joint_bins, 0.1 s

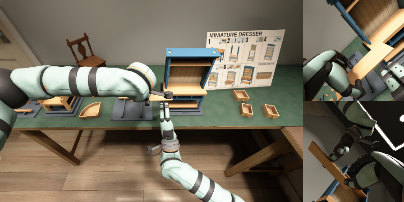R joints 20 19 -48 108 45 66 -94, 474 -48 153, 100 2 9, -9 9 99, 16, tips 12 25 105, 18 54 105, 3 54 105. L joints 94 41 -72 112 83 -107 128, 519 10 158, 7 -6 -100, -100 -2 -6, 21, tips 14 -16 91, 14 -60 92, 5 -38 53. Torso joints 187. Base. Camera 182 -1 523, 66 -1 -75, -1 -100 0

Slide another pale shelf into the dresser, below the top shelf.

129 127 128 126 128 128 129 50 128 128 128 128 128 128 128 128 128 129 124 126 125 128 127 129 17 128 128 128 128 128 128 128 128 128 128 128 128 128
